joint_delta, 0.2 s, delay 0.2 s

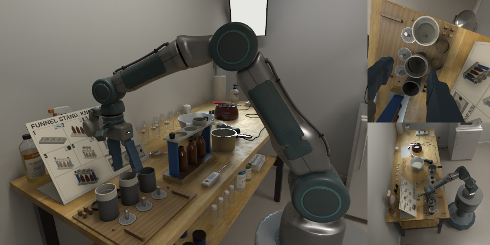R joints -14 25 87 0 67 106, 588 136 129, 1 0 -100, 100 -4 1, 74. Torso joints 107. Base. Camera 29 628 484, 50 -81 -29, -86 -52 -4

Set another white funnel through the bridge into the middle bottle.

R501509524500467505495 B500500500
